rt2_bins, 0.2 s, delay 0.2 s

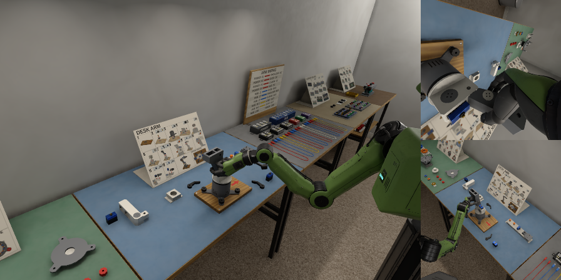R 692 -163 200, 78 -54 -33, 42 83 -37, 55, tips 14 11 124, 23 81 126, 7 81 126, -10 41 61. Base. Camera 500 781 826, 22 -86 -46, -96 -28 6

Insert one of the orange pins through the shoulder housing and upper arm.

0 120 133 131 130 127 128 106 128 128 128 128 128 128 128 128 128 128 128 128 128 128 128
